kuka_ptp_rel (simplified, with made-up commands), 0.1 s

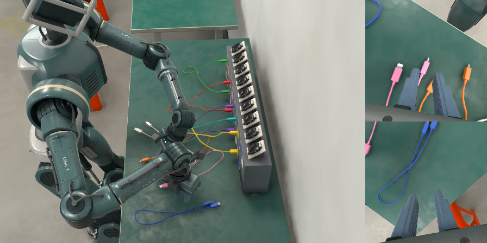R joints 38 71 -35 110 79 -96 -25, 405 -371 177, 4 6 -100, 83 -56 0, 24. L joints 67 -9 -91 66 97 -81 -88, 327 -155 75, -44 -16 -88, -33 94 0, 21. Torso joints 445. Base. Camera 408 -1256 1427, 0 69 -72, 100 -3 -2

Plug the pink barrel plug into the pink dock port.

L: PTP_REL {A1 -0.53, A2 -1.10, A3 -0.46, A4 -1.33, A5 -0.23, A6 -0.66, A7 -2.51}
